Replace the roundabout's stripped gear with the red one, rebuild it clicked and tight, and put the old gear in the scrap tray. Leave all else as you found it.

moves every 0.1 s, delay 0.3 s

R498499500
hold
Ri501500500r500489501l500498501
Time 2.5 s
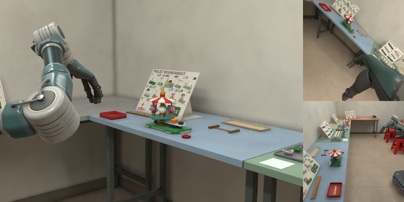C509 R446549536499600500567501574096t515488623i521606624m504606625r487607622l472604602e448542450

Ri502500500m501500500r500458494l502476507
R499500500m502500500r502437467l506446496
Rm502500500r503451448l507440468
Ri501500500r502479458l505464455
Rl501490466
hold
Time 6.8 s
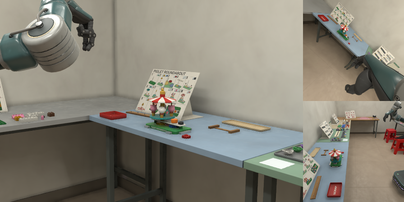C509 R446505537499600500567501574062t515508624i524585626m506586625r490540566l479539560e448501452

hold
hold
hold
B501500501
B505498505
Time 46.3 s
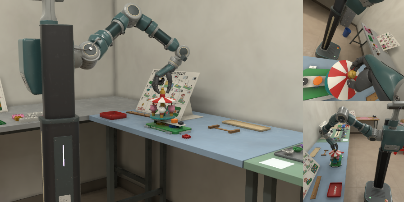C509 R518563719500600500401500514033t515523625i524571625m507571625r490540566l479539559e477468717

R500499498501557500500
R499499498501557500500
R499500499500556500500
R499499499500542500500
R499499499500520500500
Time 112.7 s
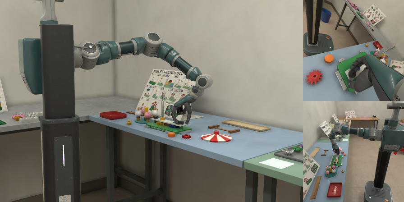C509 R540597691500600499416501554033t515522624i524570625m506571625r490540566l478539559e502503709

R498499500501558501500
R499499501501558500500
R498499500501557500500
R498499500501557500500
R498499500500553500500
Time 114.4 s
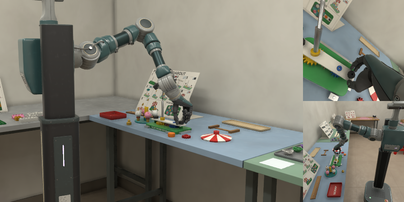C509 R539597692500600500578500563033t515522624i524570625m506571625r490540566l478539559e491486715

hold
Rt500505500i500497501m500495500
Rt500505500i500497501m500495500
Ri500496500m500495500
Rt500499500i500494500m500499500
Ri500494500
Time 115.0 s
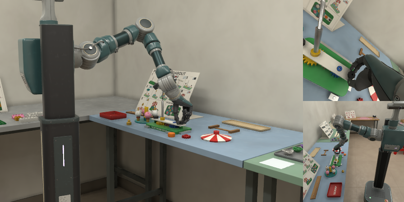C509 R539597692500600500578500563023t515528625i524567626m506565625r490540566l478539559e491486715

Rt500504499i499499499m500498499
Rt501512497i499497498m500495498r500500499l501500499
Rt501515497i499495498m500493498r500500497l501500497
R499500499500488500500t501513497i499493498
R500500499500467499500r500500497l501500497
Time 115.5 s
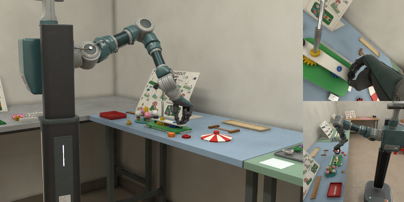C509 R539597692500600500578500563020t515528624i524564625m506564625r490540565l479539559e491486715

R501500499500450499500m499493497r500500497
R501500499500444500500t500513496l500500498
R500500499499442500500t499515496i499493498m500493497r499500497l500500498
R500500499500442499500t498516495i499492497m500493497l500500498
R500500500500442499500t498517495i498491497m500492497r500501497l500501498
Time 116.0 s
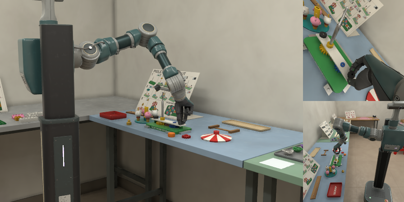C509 R539597692500600500527500596019t517529625i524563625m506562625r491540561l479539555e497495713

R500500500500442500500r500501498
R500499500499442500500l500501499
R501500500500442499500r500501499l500501499
R501500500500442499500
R501499500500442499500
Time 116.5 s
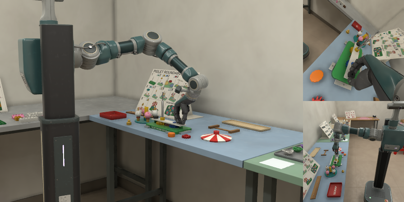C509 R539597692500600500429500571018t516530624i524563625m506563625r490541557l479540552e501503710

R501499500499442499500r499501499l500501499
R500500501499441499500e491489510
R500500501499441499500
R500499501500442499500
R501499501500442499500
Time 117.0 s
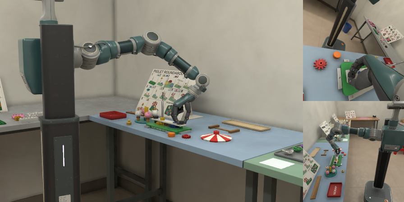C509 R539597692500600500404500473018t515530624i524563625m506563625r490542556l478542551e498500713

R500500501500441499500
R500500501500441499500e474479517
R500499501500441499500
R500499500500442499500i499492498m500490496r500501500
R500499500499442498500
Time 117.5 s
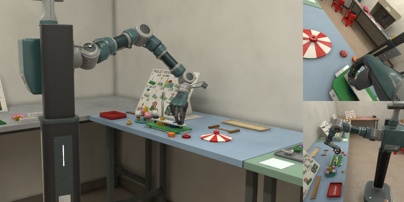C509 R539597692500600500476500403018t514530624i523563625m506563625r490542556l478542551e486489723

R500499500499442498500
R500500500500442499500
R500500500500443499500
R499500500500443499500
R499500500501442499500t503518494i499494498e507530508
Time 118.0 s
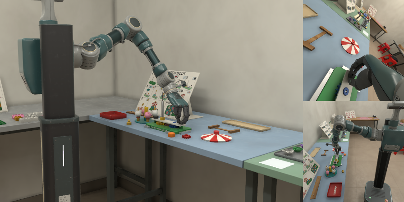C509 R539597692500600500573500432018t513529624i524562625m506563625r490543556l478542551e474483729

R500500500501442500500
R500500499501443499500
R500500500501443499500e534527482
R500498499501455500500
R500496499501477500500
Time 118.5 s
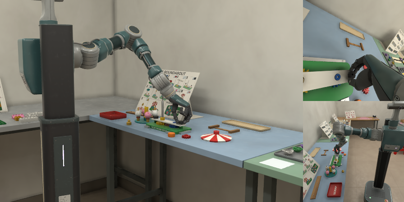C509 R539597692500600499595500530018t515529624i524563625m506563625r490543556l478542551e478497732

R500495500
R499496500t500514496i499494499m500492497
Rt500512497i499495499m500493497
hold
hold
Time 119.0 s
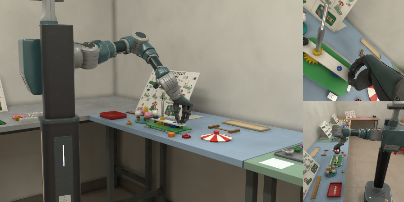C509 R539595692500600499575500566018t515530624i524563625m506563625r490543556l478542551e485502728

hold
hold
R500500499
hold
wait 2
R500492498501501500500
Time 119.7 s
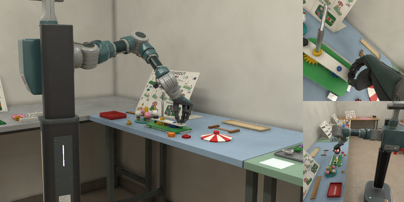C509 R540595692500600500575500566019t515529624i524563626m506563625r490543556l478542551e485502728

R503486496501503500500
R511492489500507500500
R520503481500511500500
R529514475500515500500
R531522474500517500500
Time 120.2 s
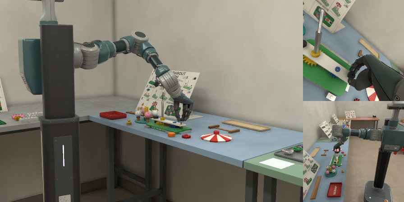C509 R541592691500600501577499564019t515529624i524563626m506563625r490543556l478542551e485502728

R522525481500514500500t500514496
R511524489500509499500t500515496i499494498m500492497
R503521496t501517495
R500519499499502500500t501518495i499493498m500491496
R499511500500501500500
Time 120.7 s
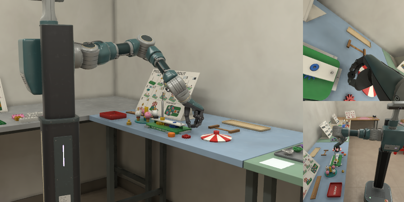C509 R554601680500600501590500543019t515529624i524563626m506563625r490543556l478542551e494507720

hold
hold
Rt502513496i499494498m500493497
Rt501504499i500498499m500498499
Rt500499500i500501500m500501500
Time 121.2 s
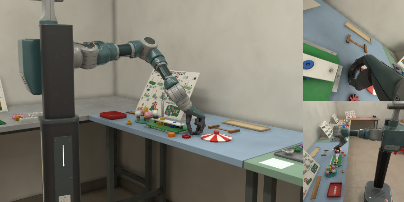C509 R554607679500600501592500540018t514530624i524563625m506563625r490543556l478542551e496509718

Rt500499500i500502500m500501500
Rt500498500i500502500m500501500
Rt500497500i500502500m500502500
Rt500494500i499506500m500506500r500499501l500499501
Rt501487501i500512500m500513500r500500503l501497503
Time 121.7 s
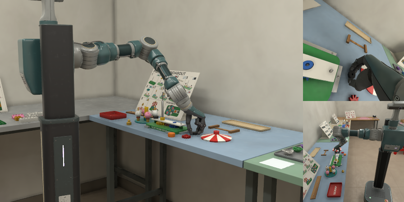C509 R555607679500600500592500540022t514528624i525565625m506565625r490543556l478542551e496509718

Rt501485501i499513500m500513500r500499504l500499504
Rt501485501i499511500m500510500r500497504l501498504
Rt501488500i499501500m500502500r500498505l501499505
Rt501490500i500497500m500497500r500499505
Rt500499500i500499500m500499500r500500504l500500503
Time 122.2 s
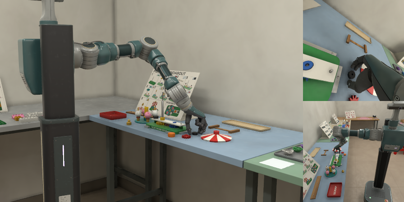C509 R555607679500600501592500540045t515519624i524579625m506579625r490541560l478540555e496509718

Rt500510500i500499500m500498500
Rt500517498i500497499m500496499r500501498l500501498
Rt501522497i500493499m500493498r500500497l501501497
Ri500494499m500493499r500500497
Rt499489502i500502501m500502501r500500502l500500502
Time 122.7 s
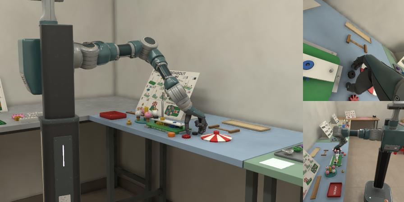C509 R554607679500600500592500540042t515519624i523577625m506577625r490540565l478539558e496509718

R498498499t499484503m500504502r500500502l500500502
R497489499t499485502i501504501r500500502
R498479500t499491500i500501500r500500502l500500501
R499473500t500498500
R498475499t500501500r500500501
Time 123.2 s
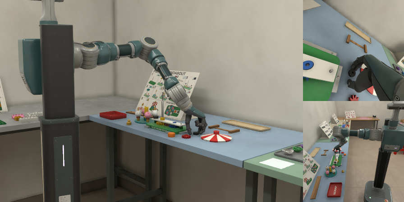C509 R554606679500600501592500540042t515519624i524576625m506576625r490540565l479540558e496508718

R499485500
R499495500
Rl501499501
hold
hold
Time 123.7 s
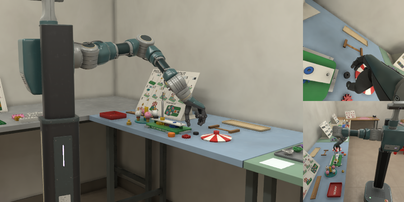C509 R554597679500600501592500540043t515518624i523576625m506576625r490540566l478540559e492506722

Re503494496
Re505487492
R500499499e505488492
R500499499e504489493
Re505488491
R499499500e505487490
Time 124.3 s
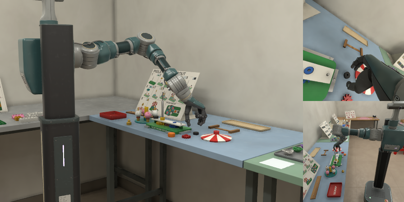C509 R554597679500600501592500540043t515518624i523576625m506576625r490540566l479539560e493502720

Re504491492
hold
hold
R503499510500514500500
R507498521500528500500
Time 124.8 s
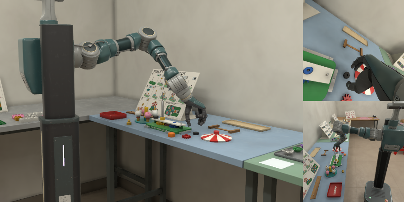C509 R554597679500600501591500540043t515518624i523576625m506576625r490540566l479539560e495497716

R508497531500539500500
R508497536500546500500
R506497539500549500500
R505496539500549500500
R502496539500550500500
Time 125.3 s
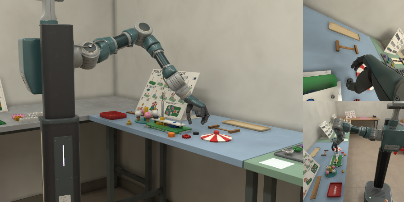C509 R558596690500600501599500490043t515518624i523576625m506576625r490540566l479539560e487488721

R498496541500552501500
R491496542500553501500
R486496541501554501500
R480496538501554501500
R474497533501554502500
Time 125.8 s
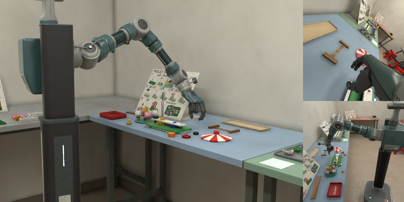C509 R559594712501600500551499414043t515518624i523576625m506576625r490540566l479539560e486487722

R468496527501553502500
R464496520501553501500e515519490
R460496514501554501500
R458496509501554501500
R457496504501554501500
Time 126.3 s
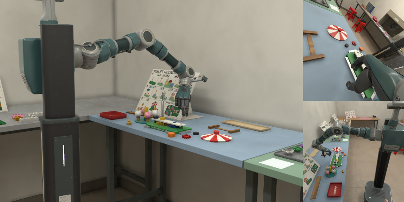C509 R545593729501600500458500409043t515518624i523576625m506576625r490540566l479539560e491499721

R456496500501554501500
R456497496501554501500
R457498494501554501500
R463498492501548501500
R471498492501538501500
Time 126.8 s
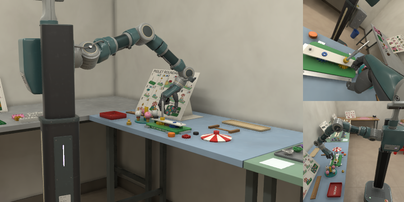C509 R522591731501600500401501484043t515518624i523576625m506576625r490540566l479539560e489488719

R482499494500524500500e498487493
R493499496500511500500e501495495
hold
hold
hold
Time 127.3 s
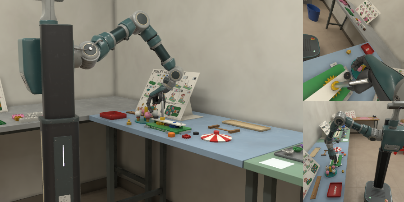C509 R510590729501600500409500541043t515518624i523576625m506576625r490540566l479539560e485477716

R498500499e499506505
Re493510514
Re489513519
Re489515520
R499500499e489517519
